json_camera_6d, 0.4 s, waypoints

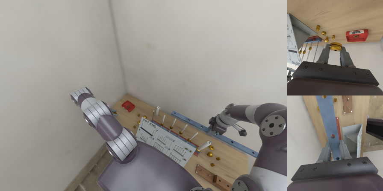R 416 222 618, 0 66 75, -55 62 -55, 30. L -257 164 910, 66 27 70, -36 -71 61, 35. Base. Camera 974, 0 -65 -76
{"right": {"position": [0.416, 0.222, 0.618], "rotation": [0.834, 0.417, -0.362, -0.552, 0.624, -0.553], "gripper": 0.030}, "left": {"position": [-0.257, 0.164, 0.910], "rotation": [-0.660, 0.656, 0.368, -0.362, -0.706, 0.609], "gripper": 0.035}, "base": [0.000, 0.000, 0.000]}

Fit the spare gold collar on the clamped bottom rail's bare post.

{"right": {"position": [0.416, 0.221, 0.617], "rotation": [0.834, 0.418, -0.360, -0.552, 0.624, -0.553], "gripper": 0.000}, "left": {"position": [-0.150, 0.102, 0.828], "rotation": [-0.700, 0.490, 0.519, -0.041, -0.754, 0.656], "gripper": 0.025}, "base": [0.000, 0.000, 0.000]}
